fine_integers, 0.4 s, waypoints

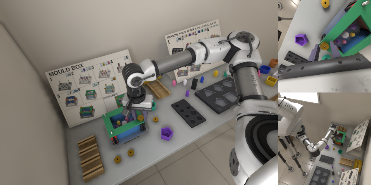R 598 139 106, 0 0 -100, 60 80 0, 35. Base. Camera 237 259 597, 70 -25 -67, -43 -90 -11
59788,13852,10572,9879,29799,4,3504,0,0,0

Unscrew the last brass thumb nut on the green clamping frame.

59799,13848,10547,18908,25057,-13,4,-10,1,0
